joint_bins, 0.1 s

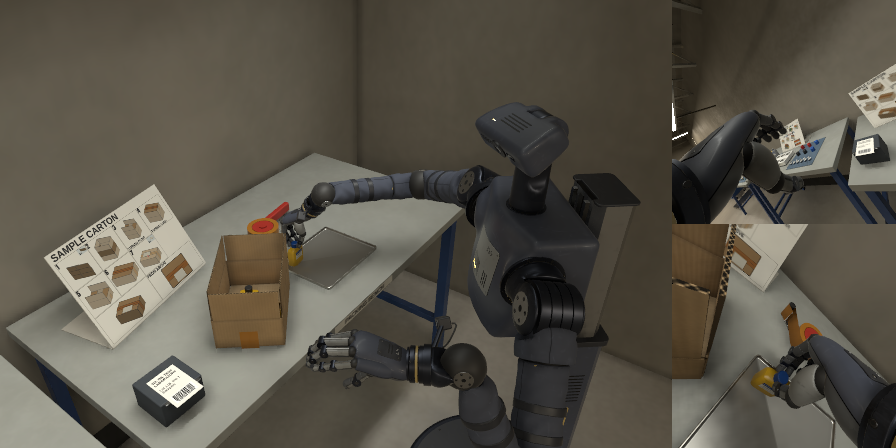R joints 30 62 -30 93 38 -69 50, 569 -482 81, 1 0 -100, 87 -50 1, 15, tips 15 31 124, 21 60 126, 4 61 125, -13 54 122, -28 56 109. L joints 10 36 30 143 52 -70 9, 468 311 362, 73 -16 -67, -65 14 -75, 72, tips 15 -3 125, 21 -90 126, 4 -90 126, -12 -91 122, -27 -91 108. Torso joints 651. Base. Camera 474 991 1088, -2 -84 -54, -100 4 -2

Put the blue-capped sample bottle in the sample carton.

135 129 130 131 133 119 124 0 128 128 128 128 128 128 128 128 128 128 128 128 128 128 128 128 128 129 128 128 128 128 193 128 128 128 128 128 128 128 128 128 128 128 128 128 128 128 128 128 128 128
